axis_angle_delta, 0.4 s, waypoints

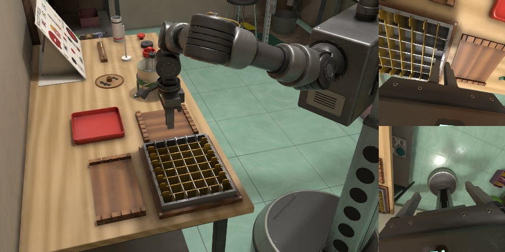R 379 -72 333, 0 0 -100, 0 -100 0, 110. L 383 509 106, 0 0 -100, 86 -52 0, 11. Camera -356 1223 826, 55 -60 -58, -73 -68 0

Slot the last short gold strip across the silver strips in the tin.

right position: 0.1 0.0 0.0; rotation: 0.43 0.85 0.31 0.1
left position: 6.0 -3.6 4.8; rotation: -0.76 0.54 -0.35 0.1
